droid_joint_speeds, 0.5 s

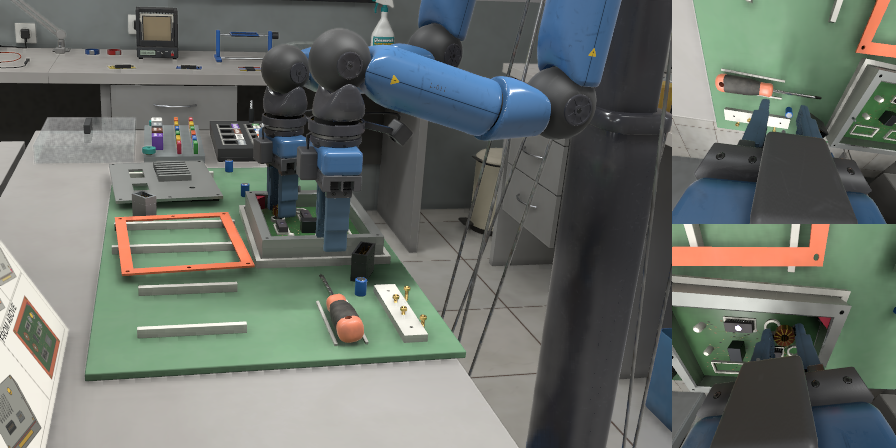R joints -26 7 88 0 -95 11, 439 -40 906, 0 0 -100, 26 -96 0, 32. L joints 7 -1 109 0 -107 -7, 420 258 966, 0 0 -100, 0 -100 0, 41. Torso joints 832. Base. Camera 637 1238 1342, -21 -92 -34, -98 20 5

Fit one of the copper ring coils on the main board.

[0.00, 0.00, 0.07, 0.00, -0.07, 0.00, 1.00, 0.00, 0.00, 0.00, 0.00, 0.00, 0.00, 0.57, 0.000, 0.000, 0.000, 0.000]
